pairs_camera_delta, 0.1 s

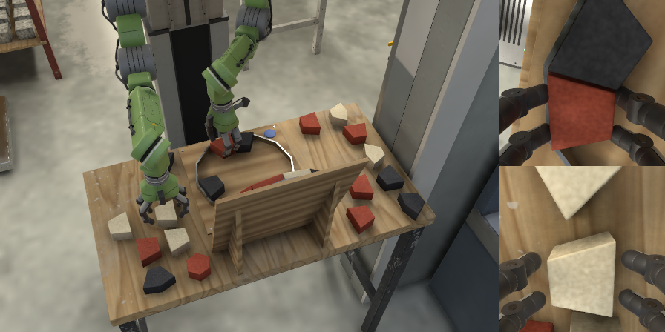R -224 122 1363, 1 64 77, 96 -21 17, 63, tips 18 -39 146, 18 39 146, -18 39 146, -18 -40 146. L -74 -67 1510, 1 64 77, 56 63 -53, 47, tips 18 31 146, 18 -32 146, -18 -31 146, -18 31 146. Base. Camera 1161, 0 -64 -77

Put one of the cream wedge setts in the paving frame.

R: position x=+0 y=+0 z=+0 grip=-3 thumb thumb_x=+0 thumb_y=+3 thumb_z=+0 index index_x=+0 index_y=-3 index_z=+0 middle middle_x=+0 middle_y=-3 middle_z=+0 ring ring_x=+0 ring_y=+3 ring_z=+0 | L: position x=+0 y=+0 z=+0 grip=-15 thumb thumb_x=+0 thumb_y=-16 thumb_z=-4 index index_x=+0 index_y=+23 index_z=-6 middle middle_x=+0 middle_y=+23 middle_z=-6 ring ring_x=+0 ring_y=-22 ring_z=-6
